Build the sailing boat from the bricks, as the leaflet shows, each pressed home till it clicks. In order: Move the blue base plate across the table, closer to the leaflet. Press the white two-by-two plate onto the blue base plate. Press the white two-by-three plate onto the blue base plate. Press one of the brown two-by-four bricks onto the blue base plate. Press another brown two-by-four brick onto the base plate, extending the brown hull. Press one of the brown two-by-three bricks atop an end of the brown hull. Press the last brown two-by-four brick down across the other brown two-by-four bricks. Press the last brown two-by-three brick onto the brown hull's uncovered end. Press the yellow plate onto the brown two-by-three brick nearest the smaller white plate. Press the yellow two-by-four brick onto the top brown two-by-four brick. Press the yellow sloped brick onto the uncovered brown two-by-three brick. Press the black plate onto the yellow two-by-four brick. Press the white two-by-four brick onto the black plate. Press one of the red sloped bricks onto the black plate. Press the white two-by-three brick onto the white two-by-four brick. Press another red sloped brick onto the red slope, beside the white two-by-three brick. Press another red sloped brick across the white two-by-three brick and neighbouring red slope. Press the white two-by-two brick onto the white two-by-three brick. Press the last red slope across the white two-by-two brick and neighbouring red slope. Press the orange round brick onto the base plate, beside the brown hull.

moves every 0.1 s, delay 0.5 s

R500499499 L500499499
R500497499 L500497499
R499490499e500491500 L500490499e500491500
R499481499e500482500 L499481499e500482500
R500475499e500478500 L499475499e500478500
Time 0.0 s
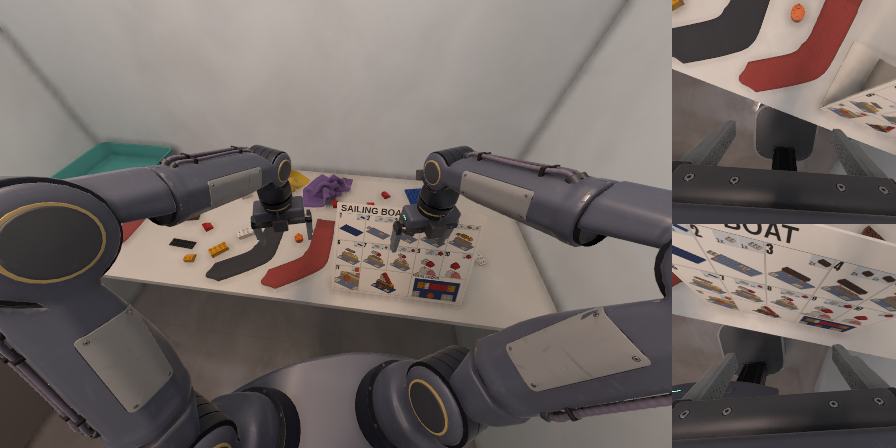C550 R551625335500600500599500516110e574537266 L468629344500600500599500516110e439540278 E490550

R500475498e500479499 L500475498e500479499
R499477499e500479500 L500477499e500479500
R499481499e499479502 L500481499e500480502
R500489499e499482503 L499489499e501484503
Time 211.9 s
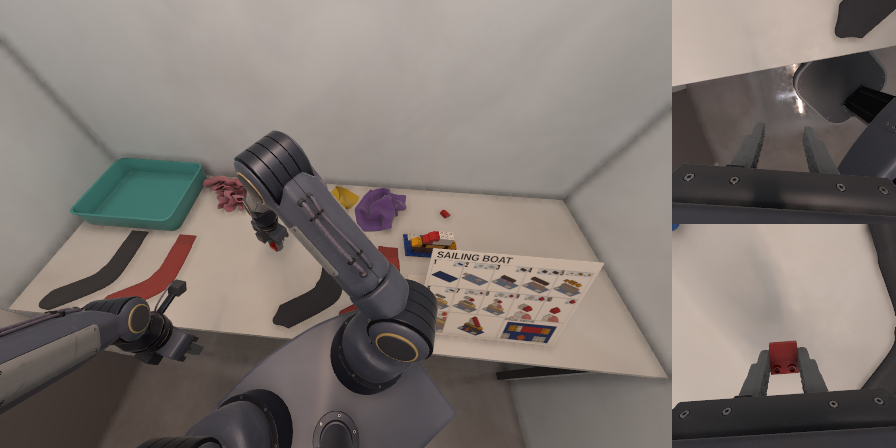C555 R454684357499600500587501452030e484561321 L416657272500600500594500465044e421534227 E467555

R551490506500479499500
R551490505500479500500
R552490505500479500500
R552491505500479500500
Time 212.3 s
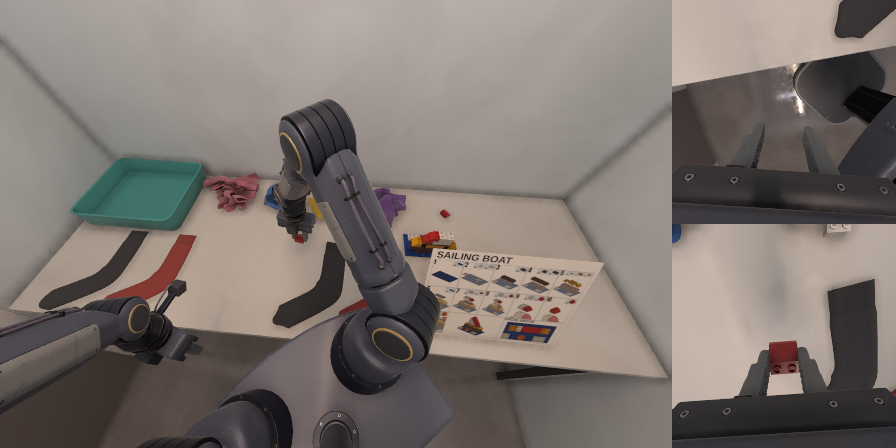C555 R475679361499600499598501482030e501553326 L416657272500600500594500465044e421534227 E467555

R551492503500479499500
R550492502500479499500
R551492502500479500500
R552492502500479500500
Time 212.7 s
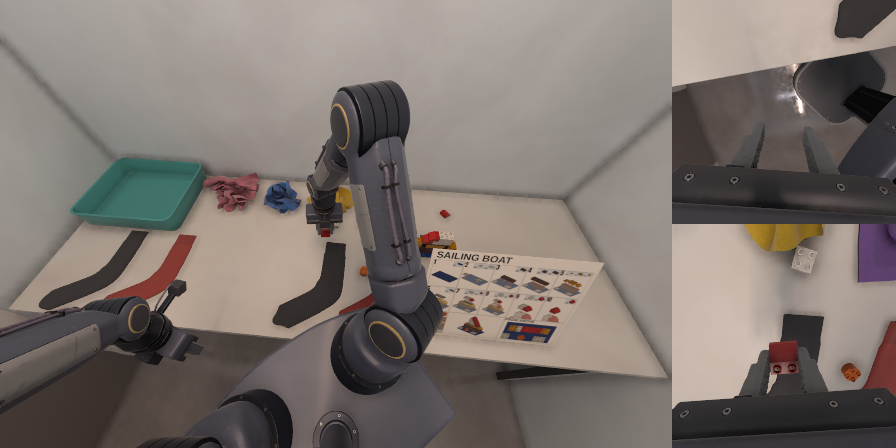C555 R498675363499600499599501514030e520549328 L416657272500600500594500465044e421534227 E467555

R552493501501479500500
R552494500501479500500
R551494499500479499500
R553494499500479499500
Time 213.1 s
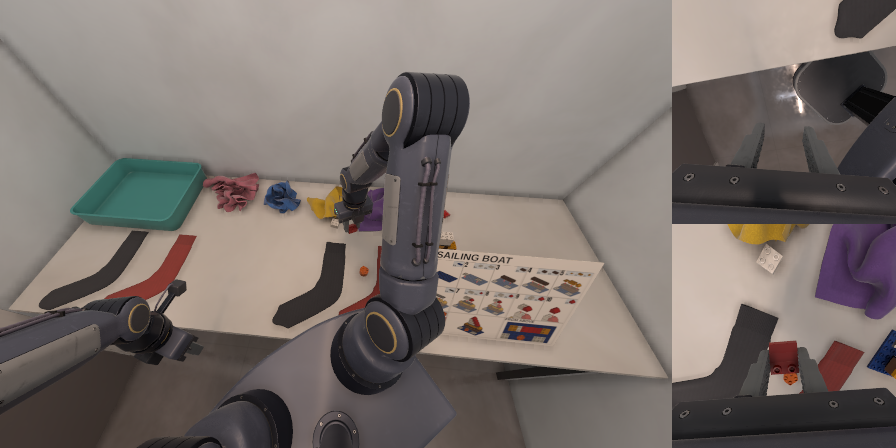C555 R520671365500600499590500544030e537546325 L415657272500600500594500465044e421534227 E467555

R552495499500479500500
R551497497500479500500
R552497497500478500500
R551499495500479500500
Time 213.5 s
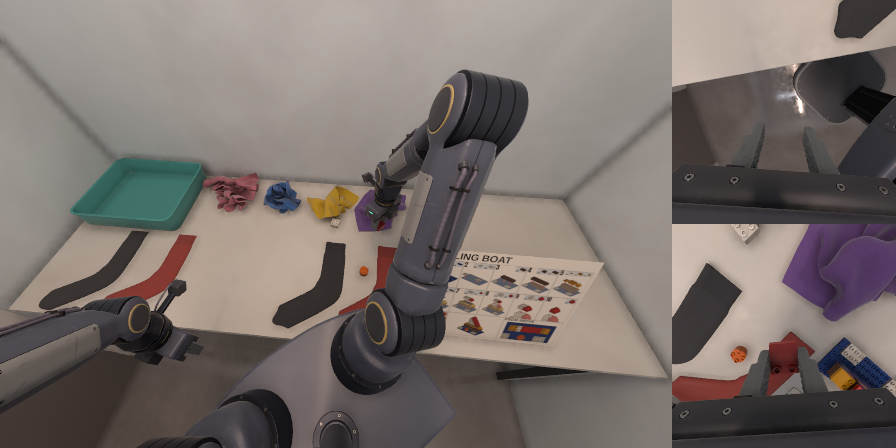C555 R542669366500600500572500570030e550545321 L415657272500600500594500465044e420534227 E467555

R550502494500479499500
R545505493501481499500
R537508492501484500500
R524511493500488500500
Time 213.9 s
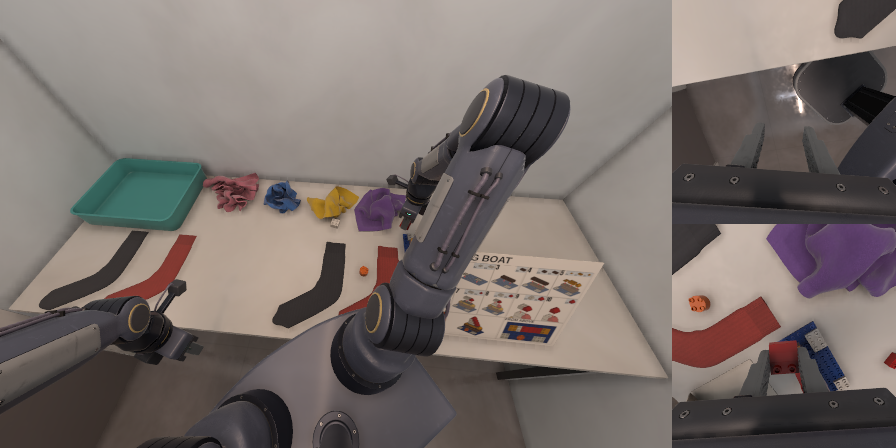C555 R565667365500600500546500589030e559546318 L415657272500600500594500465044e420534227 E467555

R513511495500492500500
R505506496
hold
hold
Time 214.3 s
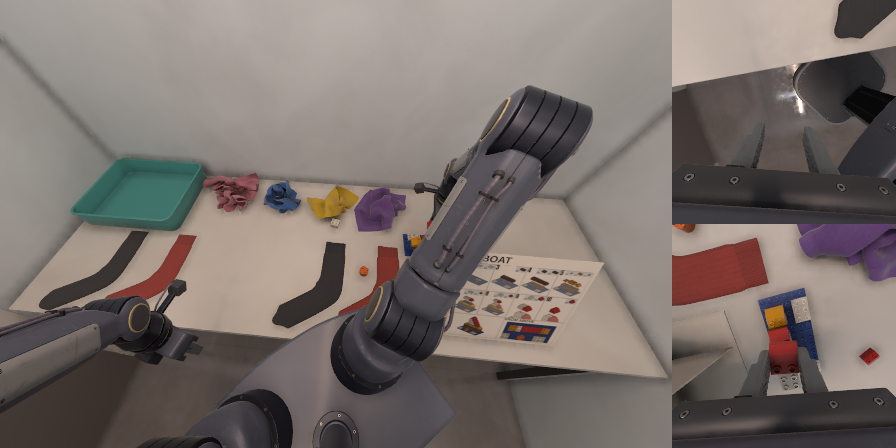C555 R586669363500600500518500598030e566550317 L415657272500600500594500465044e420534227 E467555

hold
hold
hold
R499499499
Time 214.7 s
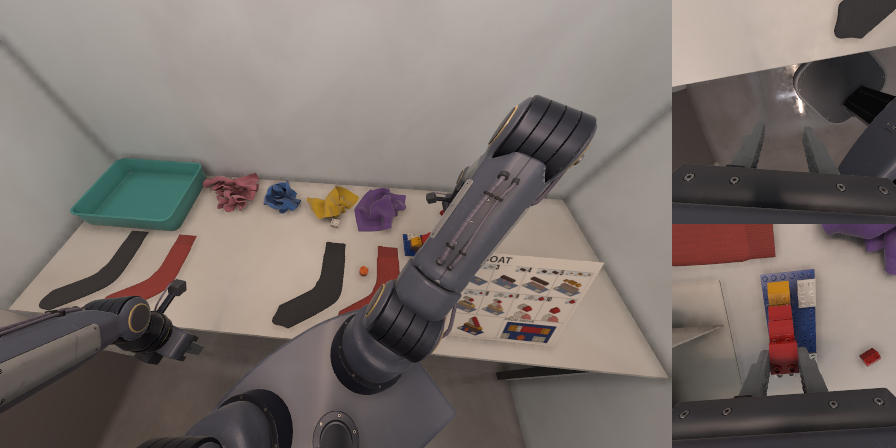C555 R591672361500600500509500600030e568552318 L415657272500600500594500465044e420534227 E467555

R498499499
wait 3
R500502499500499499500
R499505499500499498500
R499506498
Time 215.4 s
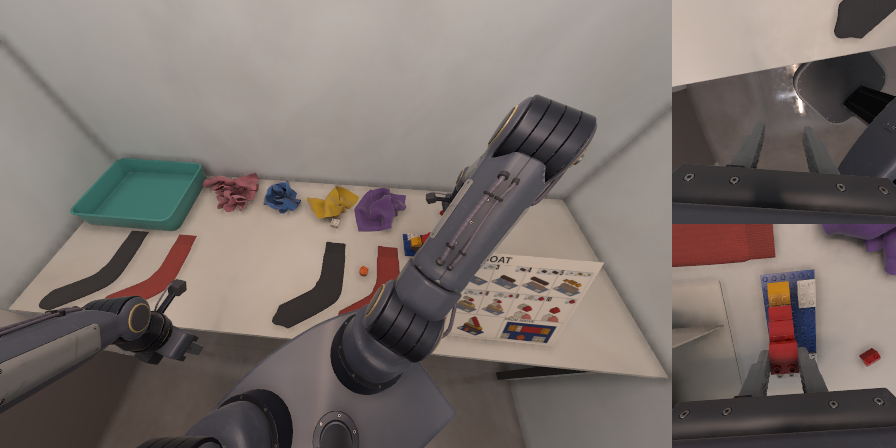C555 R591672361500600500509500600030e568552319 L415657272500600500594500465044e420534227 E467555

R499504498
R499503498
R499504497
R499508497
R499511499
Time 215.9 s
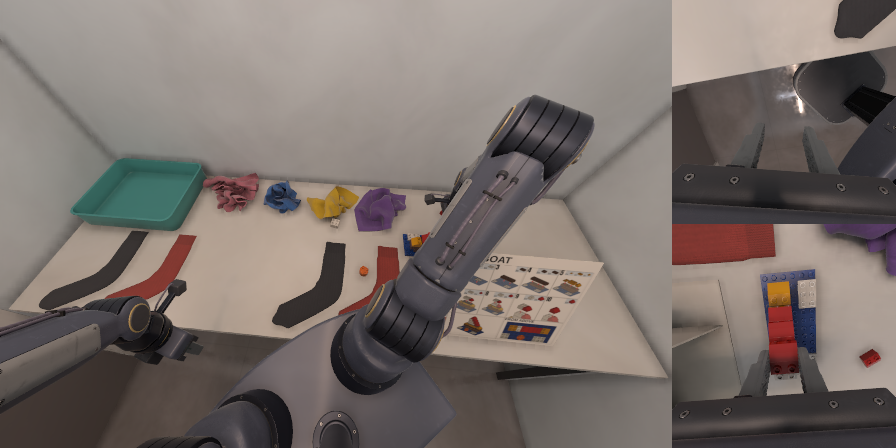C555 R590674361501600500508500600030e568553320 L415657272500600500594500465044e420534227 E467555

R499509499
hold
R500504499
R500500499
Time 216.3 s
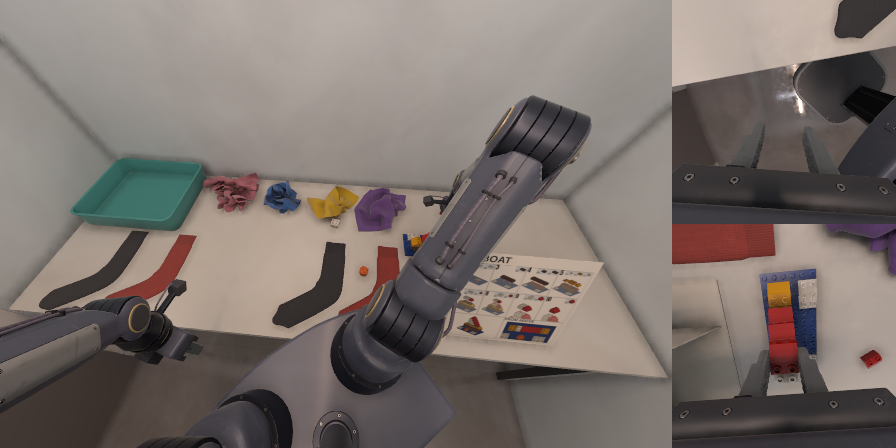C555 R590675361502600500508500600030e569553320 L415657272500600500594500465044e420534228 E467555

R500499499
hold
hold
R500499500500500500513
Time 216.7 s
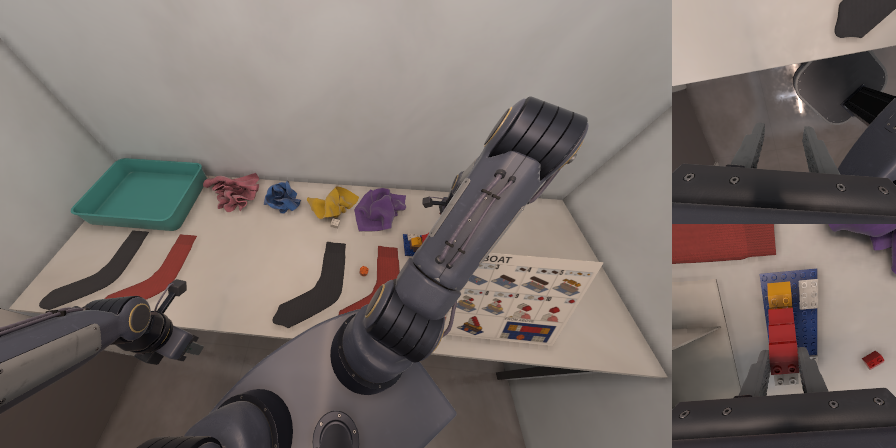C555 R591676361502600500508500600030e569553321 L415657272500600500594500465044e420534228 E467555

hold
hold
hold
R499497498
R499489498
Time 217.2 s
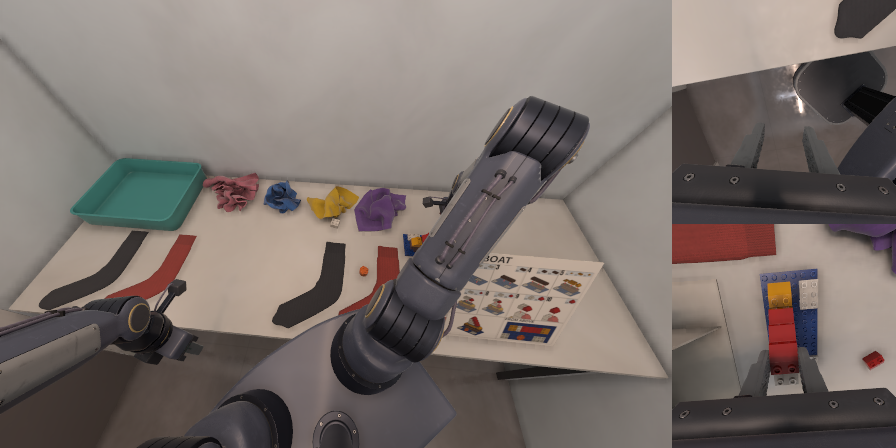C555 R590676361502600500508500600030e568553320 L415657272500600500594500465044e420534227 E467555

R498480499
R488476503500505500500
R476478507500512500500
R463487511500519500500
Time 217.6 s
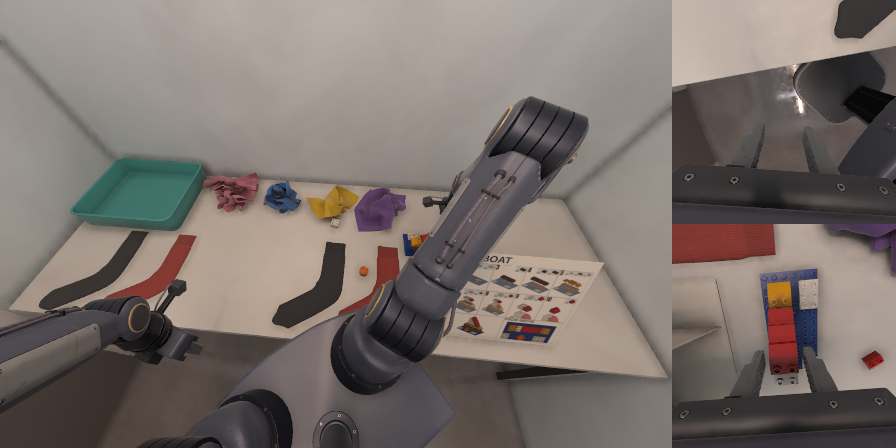C555 R590676361502600500508500600043e568553320 L415657272500600500594500465044e420534227 E467555

R452495514500525501500
R449502515500527501500
R449506515500528500500
R448508516500528500500
